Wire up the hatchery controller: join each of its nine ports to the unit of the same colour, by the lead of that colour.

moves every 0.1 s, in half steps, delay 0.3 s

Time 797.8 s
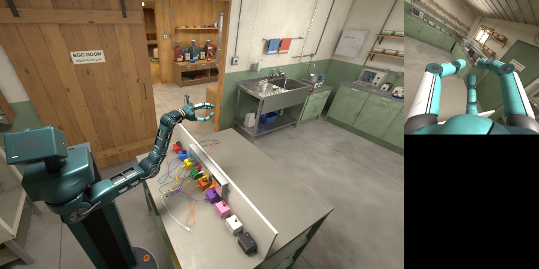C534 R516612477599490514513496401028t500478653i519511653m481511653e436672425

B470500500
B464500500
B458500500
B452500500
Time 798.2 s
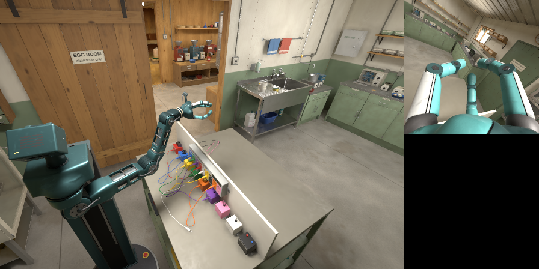C534 R511612485599490514514496401028t500478653i519511653m481511653e432672434

B447500500
B442500500
B438500500
B435500501
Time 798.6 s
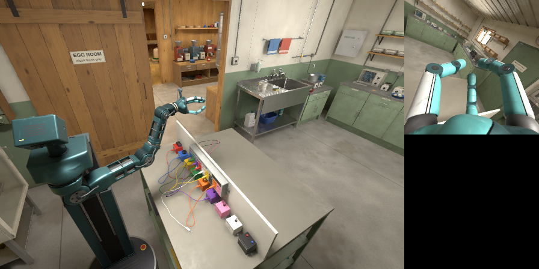C534 R502612502599490514514496401028t500478653i519511653m481511653e422672451

B431500501
B429500501
B427500500
B426500500
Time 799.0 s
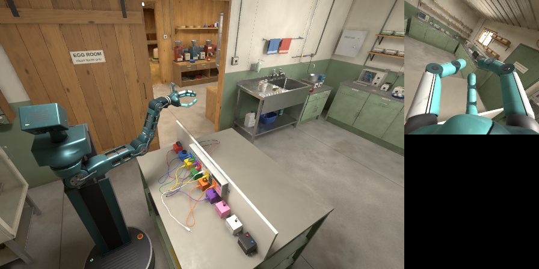C534 R488612527598490514514496401028t500478653i519511653m481511653e408672475

B425500501
B425500501
B427500501
B428500501
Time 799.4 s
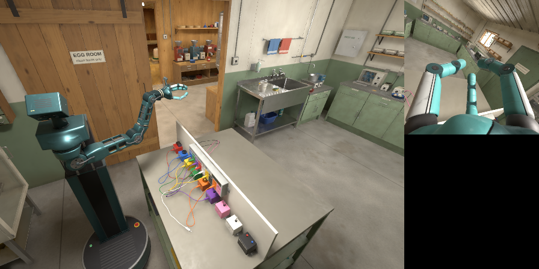C534 R472612554598490514514496401028t500478653i519511653m481511653e393672503

B430500501
B432500500
B436500500
B440500500
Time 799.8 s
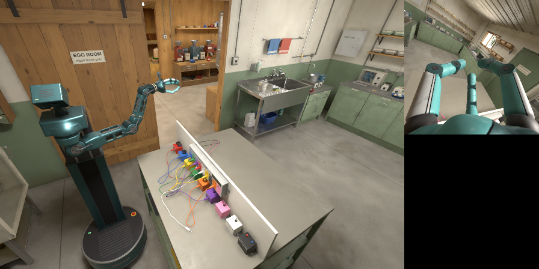C534 R459612579598490514514496401028t500478653i519511653m481511653e382672523

B445500501
B450500501
B455500501
B460500500
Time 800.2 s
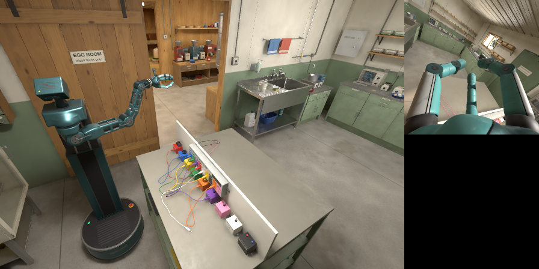C534 R444612605598490515514495401028t500478653i519511653m481511653e365672552

B466500500
B473500500
B480500500
B486500500
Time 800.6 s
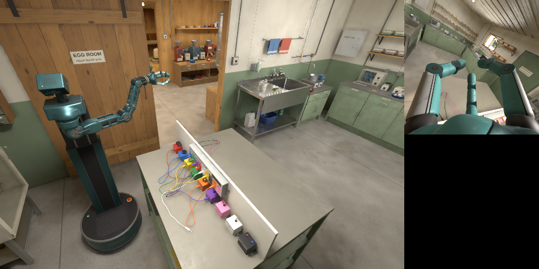C534 R435612620598490515514495401028t500478653i519511653m481511653e356672568

hold
B497500498
B497500493
B493500486
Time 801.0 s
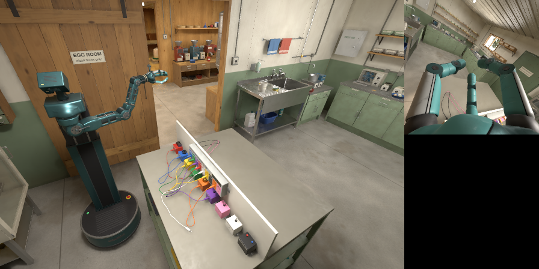C534 R432612626598490515514495401028t500478653i519511653m481511653e353672573

B490500478
R497500503 B487500472
B484501465
B480501459
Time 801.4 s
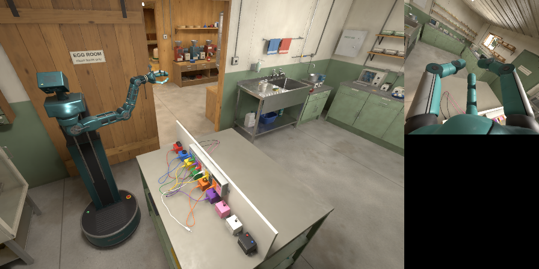C534 R434612622599490512512496401028t500478653i519511653m481511653e354672573

R503500497500502500500 B477501454
R500500500 B475501449
B472502442
B470502437
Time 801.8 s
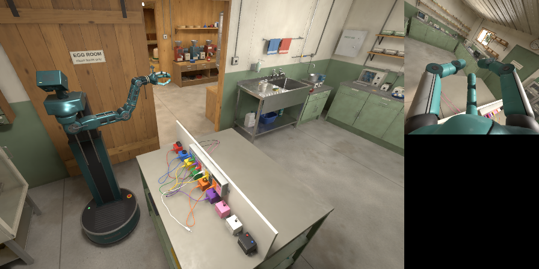C534 R441612610599490499499496400028t500478653i519511653m481511653e355672572

B468502434
R501500498 B466502431
B463503426
B462503422
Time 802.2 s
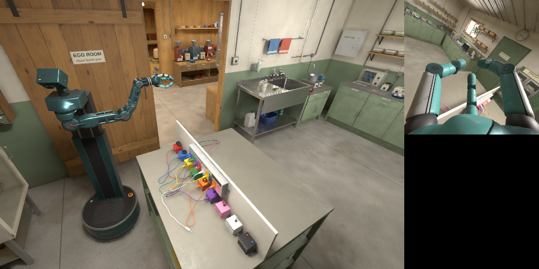C534 R448612592598490481480496402028t500478653i519511653m481511653e356672569

B461503419
B460503418
B459503415
B458504414
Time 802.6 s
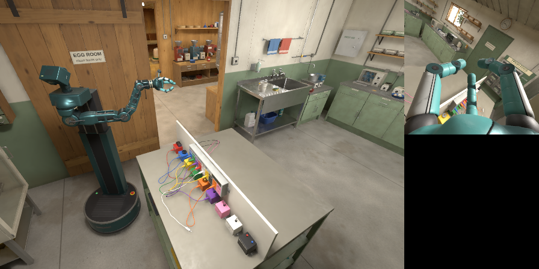C534 R452612568591490459458496409028t500478653i519511653m481511653e357672566

R500500500 B458504414
B458504415
B459504416
B459504416
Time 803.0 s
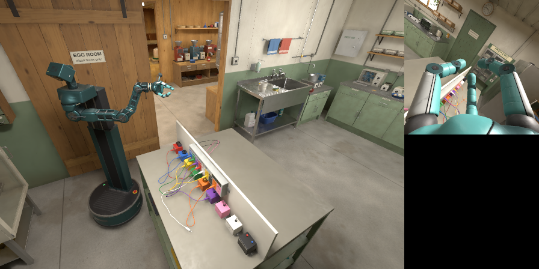C534 R449612540577490437436496423028t500478653i519511653m481511653e358672563

B460504418
B461503421
B462503423
B463503425
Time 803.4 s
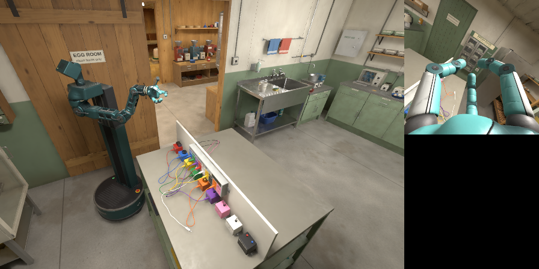C534 R440612514559490420419496441028t500478653i519511653m481511653e357672560

B465503427
B467503433
R500500500 B470503438
B472502443
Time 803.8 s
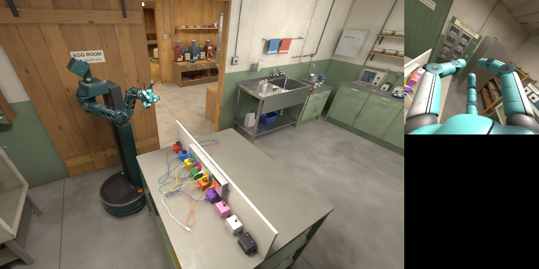C534 R427612494539490409408496461028t500478653i519511653m481511653e356672557

R500500500 B474502449
B477502454
B480502459
R500500500 B483502465
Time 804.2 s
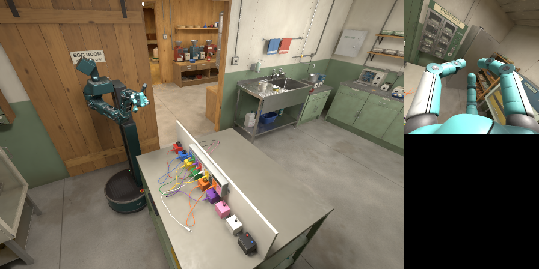C534 R413612481522490403403496478028t500478653i519511653m481511653e355672555

B486501472
B489501479
B492501484
R502500501 B495501489
